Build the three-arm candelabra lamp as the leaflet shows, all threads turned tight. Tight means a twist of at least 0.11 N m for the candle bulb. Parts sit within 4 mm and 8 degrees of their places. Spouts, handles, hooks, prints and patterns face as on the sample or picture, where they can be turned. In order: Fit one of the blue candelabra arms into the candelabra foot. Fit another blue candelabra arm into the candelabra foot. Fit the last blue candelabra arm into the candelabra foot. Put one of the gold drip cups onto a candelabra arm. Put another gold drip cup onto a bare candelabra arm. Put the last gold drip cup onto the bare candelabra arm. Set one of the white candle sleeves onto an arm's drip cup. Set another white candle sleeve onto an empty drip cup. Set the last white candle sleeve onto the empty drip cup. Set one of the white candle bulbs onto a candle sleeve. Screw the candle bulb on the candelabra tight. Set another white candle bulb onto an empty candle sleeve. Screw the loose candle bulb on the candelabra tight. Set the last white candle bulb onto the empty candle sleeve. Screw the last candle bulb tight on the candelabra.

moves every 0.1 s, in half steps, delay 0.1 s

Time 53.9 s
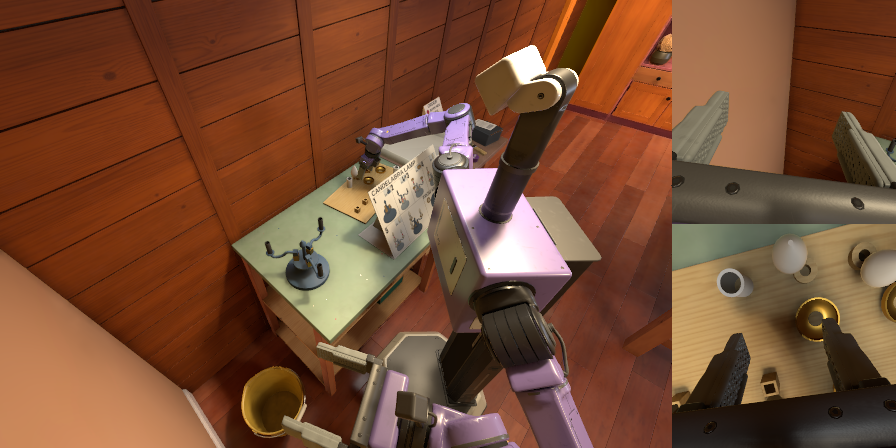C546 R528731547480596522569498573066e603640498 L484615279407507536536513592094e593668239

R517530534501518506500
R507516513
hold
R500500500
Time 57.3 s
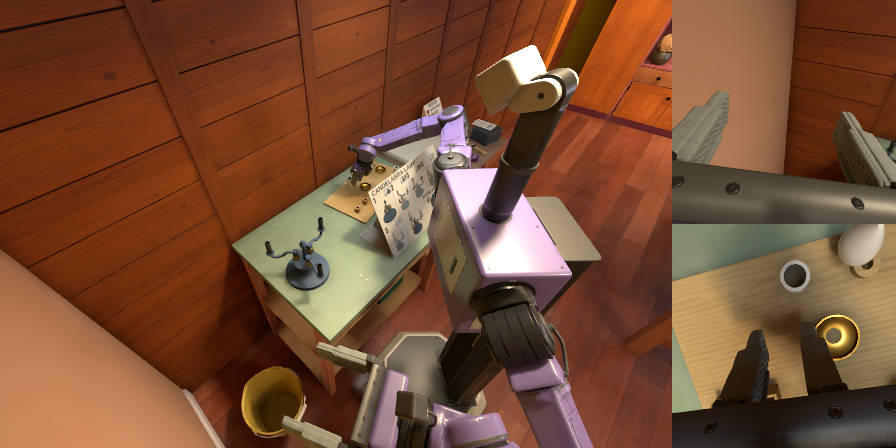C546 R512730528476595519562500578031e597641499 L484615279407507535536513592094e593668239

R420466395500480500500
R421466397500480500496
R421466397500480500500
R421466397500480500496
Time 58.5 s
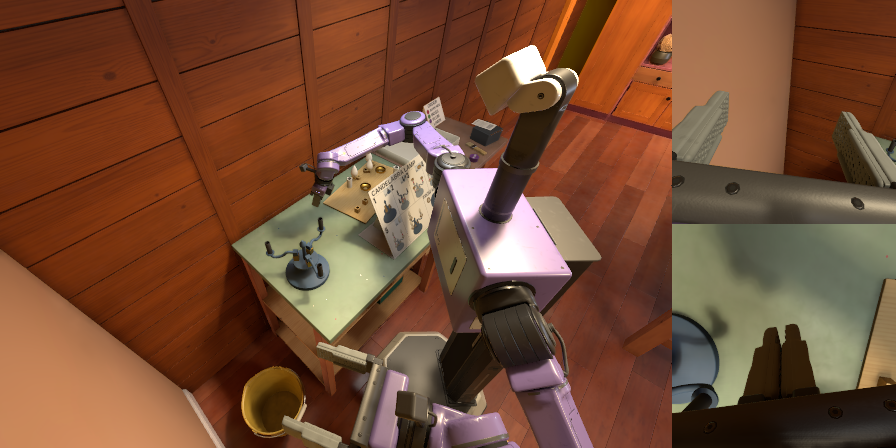C546 R468711471472595509529500596006e558646498 L484615279407507535536513592094e593668239

R422466395498480499500
R422466395500480500500
R422466395500480500500
R422466395500480500500
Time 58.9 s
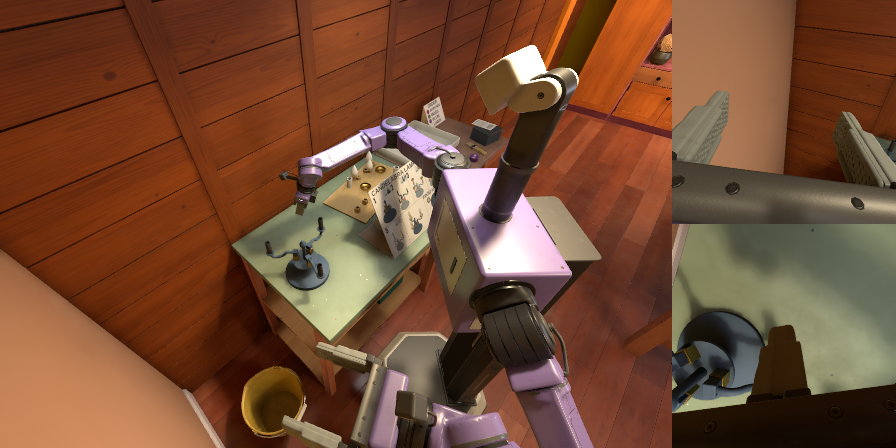C546 R452704450472596505515499599000e540646490 L484615279407507535536513592094e593668239

R422468395499480502500
R422472395499480502500
R424480399499480502500
R433492411500482500500
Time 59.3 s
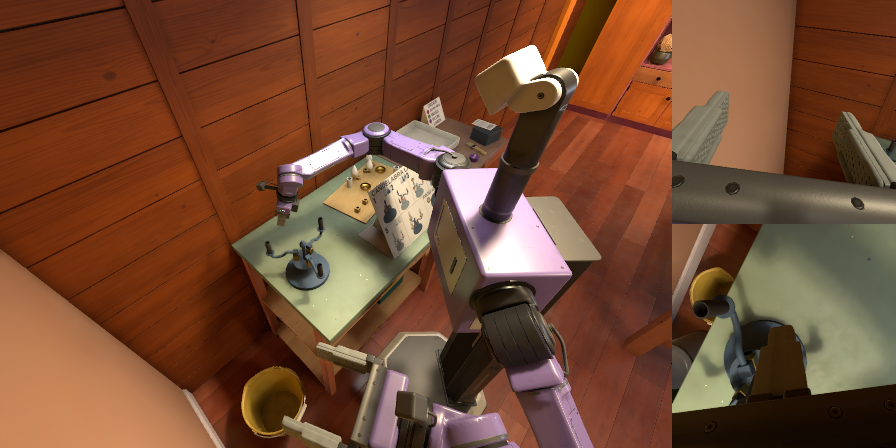C546 R440700433472596501504500600000e524644476 L484615279407507535536513592094e593668239

R446502427502484501500
R463508450e467510451
R477510471499494502500e482514471
R490508490499496502500
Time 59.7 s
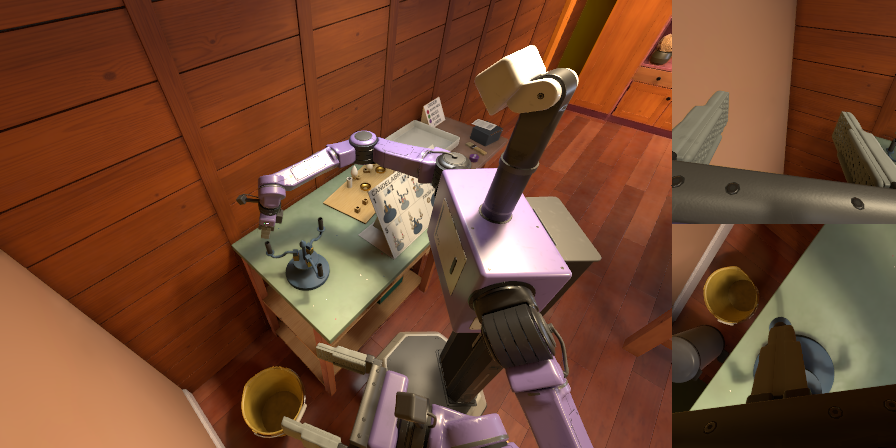C546 R430700420472596499495499600000e517646466 L484615278407507535536513592094e592669239

hold
hold
hold
hold
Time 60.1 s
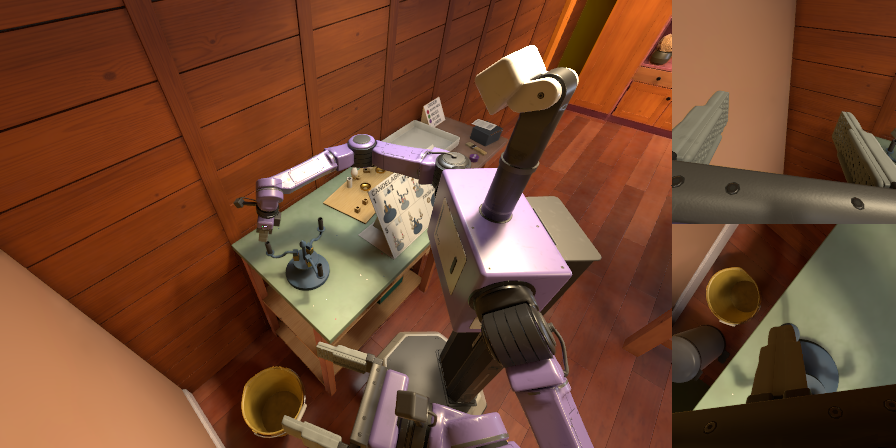C546 R430701420471596499494500600000e516646466 L484615279407507536536513592094e593668239

R500494500500500500540
R500486503500502500540
R510474513500504500540
R523470529498508499526
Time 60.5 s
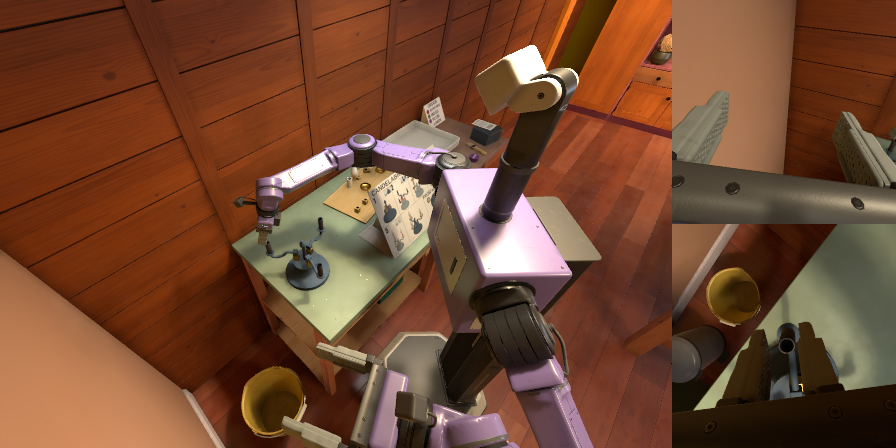C546 R430699420471596499494500600052e517645466 L484615279407507536536513592094e593668239

R542474554500514497500
R557486576500522497500
R571502594500526497500
R579518603498528496500
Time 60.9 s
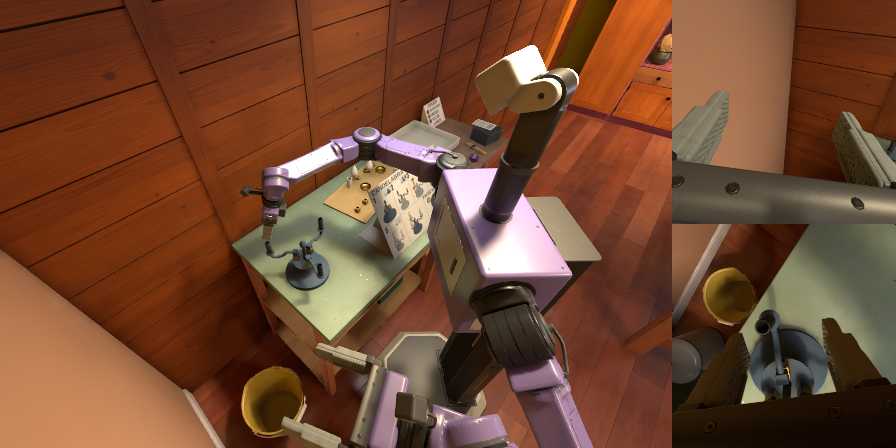C546 R438695430472596501504500600066e525643477 L484615278407507536536513592094e593668239

R581528607498528496500
R582534609501528496500
R584534607501530496500
R584536607501530496500
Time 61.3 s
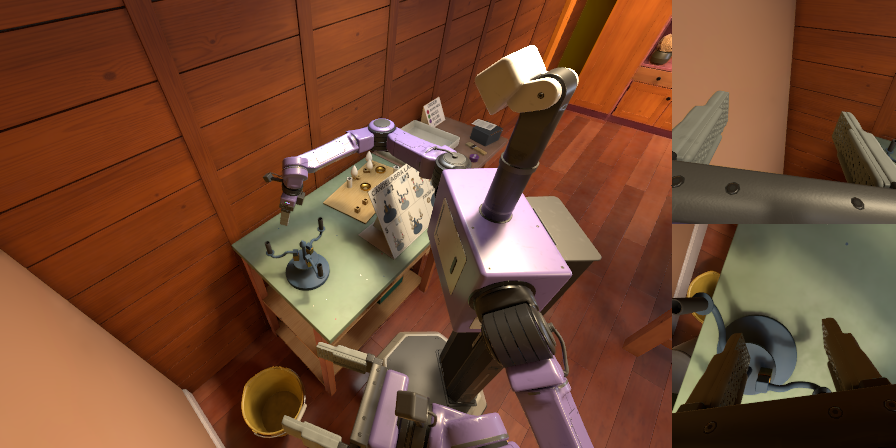C546 R452700449474596505521500598066e540644491 L484615279407507536536513592094e593668239

R584534607500530497500
R582536609500528497500
R581534607501528498500
R582534606501528498500
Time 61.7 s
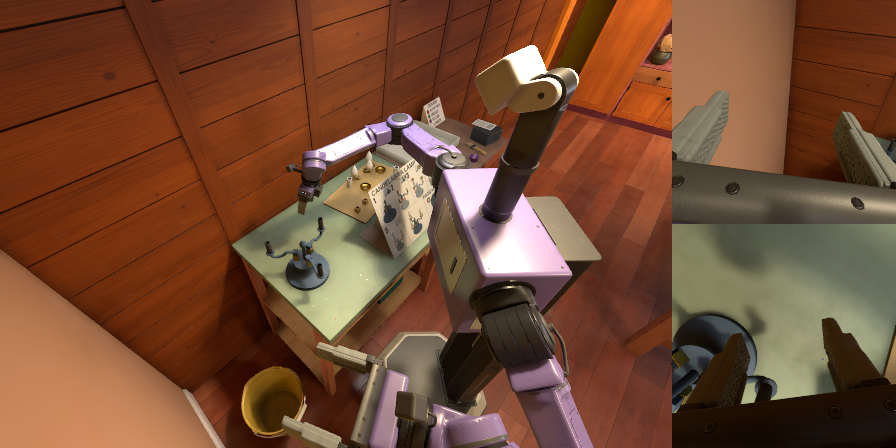C546 R469707471477597510541500591066e558645499 L484615279407507536536513592094e593668239

R582534606501530498500
R582534606501530498500
R582534606501530498500
R582532606502528501500
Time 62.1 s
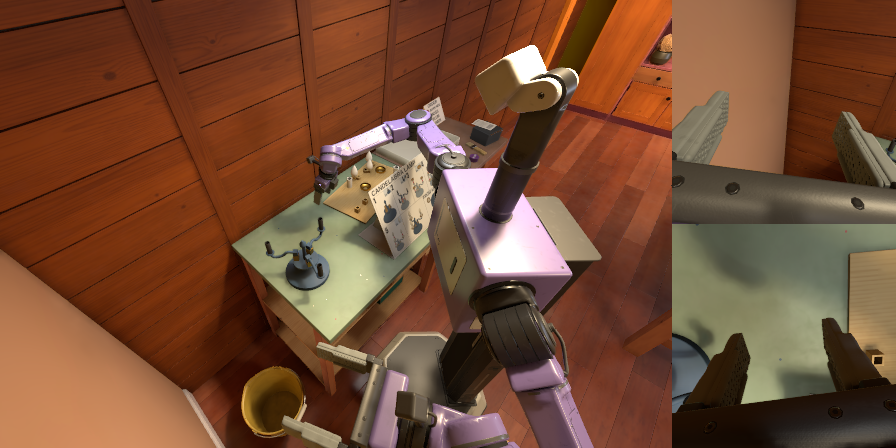C546 R482712488479597514555499583066e575644502 L484615279407507536536513592094e593668239

R582534606502528501500
R582532606502528501500e572486496 Le500502500
R580534605503528500500
R579532606504530501500
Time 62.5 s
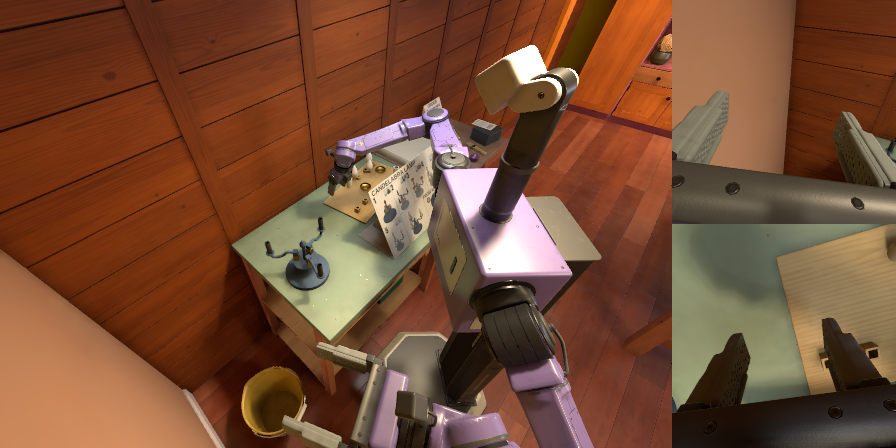C546 R497718507481597518569500572066e589643501 L484615279407507536536513592094e593669239

R579534606503528502500
R582536606503528502500
R579540603503528502500
R575542598503528502500
